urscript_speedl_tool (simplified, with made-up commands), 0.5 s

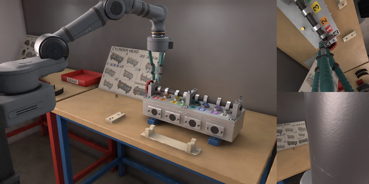R 92 347 1159, 0 100 -1, -48 -1 -88, 19. Base. Camera 1359, 0 34 94, 100 0 0

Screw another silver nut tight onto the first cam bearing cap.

speedl(in_tool([0.001, 0.000, -0.001, 0.00, 0.01, -2.19]), a=5)
rq_move(217)
set_base([0.000, 0.000, 0.000])
